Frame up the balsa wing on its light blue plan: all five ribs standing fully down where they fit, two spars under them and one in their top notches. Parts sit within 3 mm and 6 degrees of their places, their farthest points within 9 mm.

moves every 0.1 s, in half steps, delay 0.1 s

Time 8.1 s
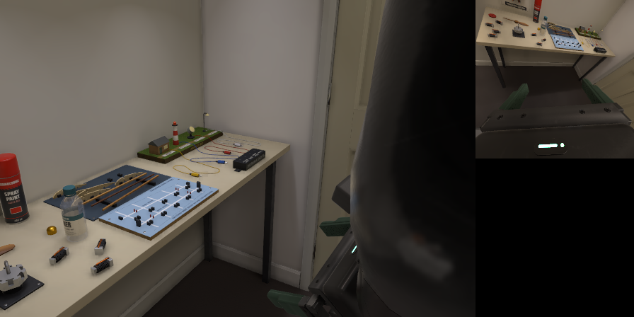C523 R523581349454551572562460568110e507499240

hold
B501499501
B504497503
R500500500 B508494506
B512491509
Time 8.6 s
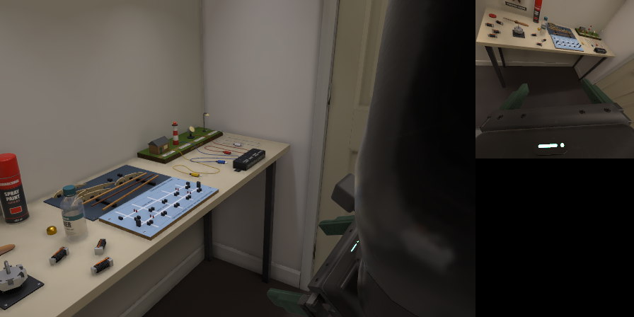C523 R523581350453551572562460568110e508499241

B516489511
B520486514
B524483517
B528480520
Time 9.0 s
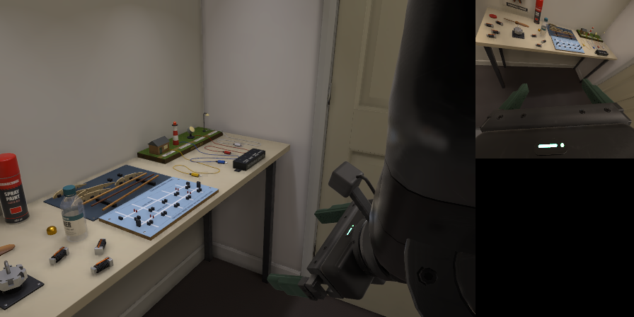C523 R523581358451551570559460570110e512499247

B531478523
B534476525
B538474527
B541472530
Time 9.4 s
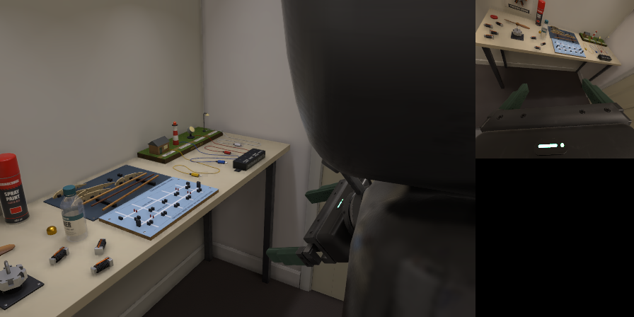C523 R522581376445551566553460575110e521499266

B544470532
B547468534
B550466535
B552465537
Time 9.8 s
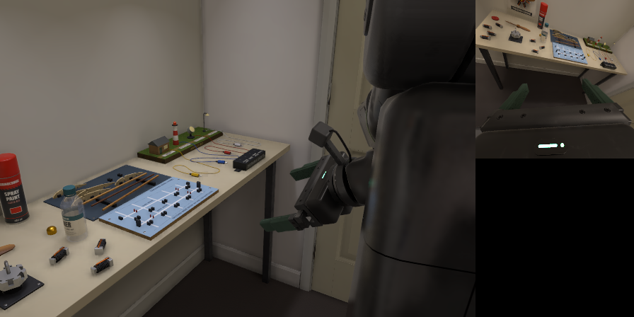C523 R519581398439551560545460580110e529499288

B554463539
B556462540
B558461541
B559460542
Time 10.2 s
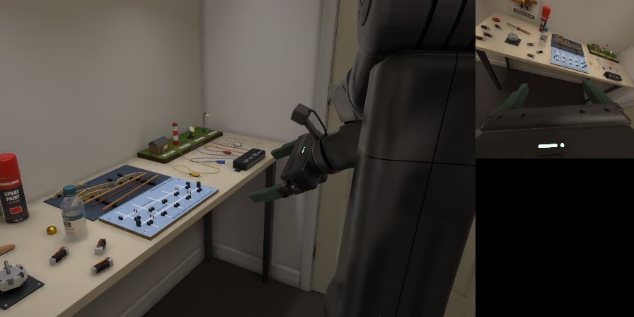C523 R514581420433551553537460584110e534499309

B560460544
B561459544
B562459544
B562458544
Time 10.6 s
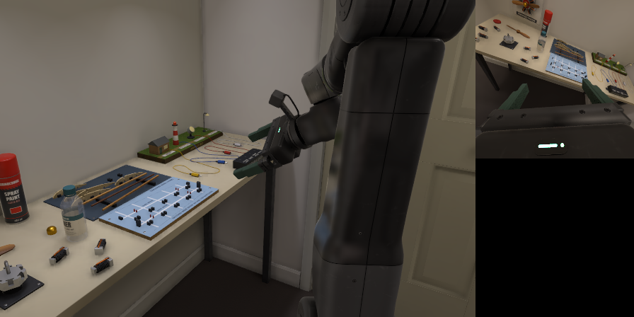C523 R502581451426551543524460589110e539499347

B562458544
B562459544
B561459544
B560459544
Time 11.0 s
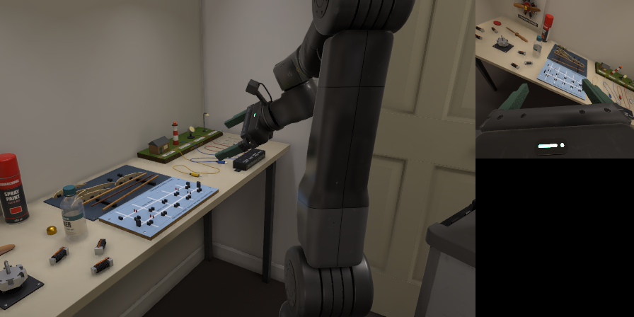C523 R489581473421551534513460591110e538499370

B559460543
B558461541
B557462540
B555463539
